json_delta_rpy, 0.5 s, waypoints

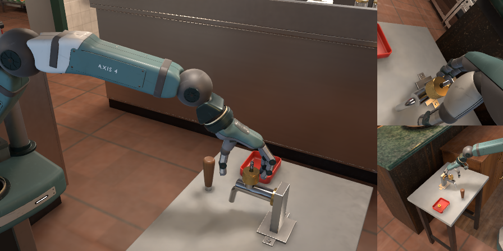R 607 377 977, 2 -3 -100, 81 59 0, 75, tips 15 1 125, 24 90 125, 6 92 125. Camera 969 -236 1490, -57 66 -49, 76 65 -1

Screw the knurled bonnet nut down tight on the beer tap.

{"arm": {"position": {"x": 11.8, "y": 11.2, "z": -3.6}, "rotation": {"roll": -20.4, "pitch": -14.1, "yaw": 32.7}, "grip": 0.36, "thumb": {"thumb_x": 0.0, "thumb_y": 19.1, "thumb_z": -0.1}, "index": {"index_x": 0.0, "index_y": -23.9, "index_z": 0.0}, "middle": {"middle_x": 0.0, "middle_y": -23.4, "middle_z": 0.1}}}
